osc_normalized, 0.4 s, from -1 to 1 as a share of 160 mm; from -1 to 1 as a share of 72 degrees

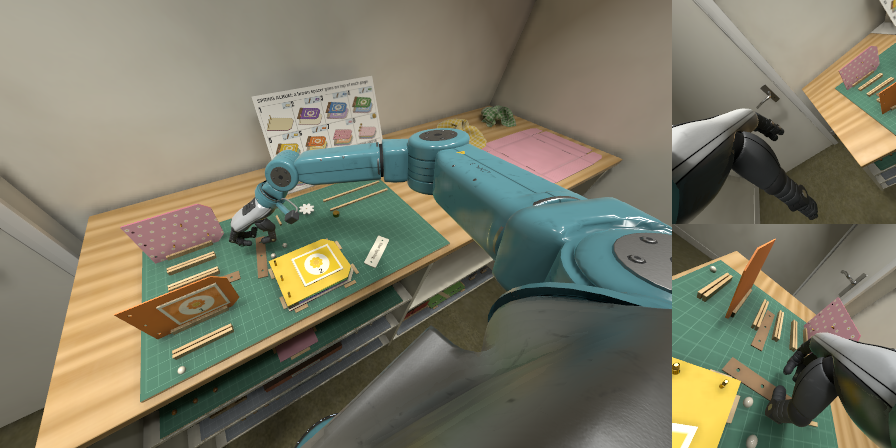R 556 -113 47, -2 -1 -100, 45 89 -2, 12, tips 17 27 106, 18 64 106, 6 44 73. L 361 417 363, 0 0 -100, -100 0 0, 96, tips 15 12 123, 21 -106 124, 4 -106 125. Base. Head -37 47. Camera 140 -48 522, 54 -41 -73, -60 -80 0

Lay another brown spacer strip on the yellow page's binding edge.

[0.014, -0.006, -0.112, 0.003, -0.008, 0.062, 0.71, -0.002, -0.008, 0.007, -0.004, 0.029, 0.009, 0.002, 0.000, 0.010, 0.000, 0.000, 0.000, 0.000, 0.000, 0.000, -1.00, 0.000, 0.000, 0.000, 0.000, 0.000, 0.000, 0.000, 0.000, 0.000, 0.000, 0.000, 0.000, 0.000, 0.000]
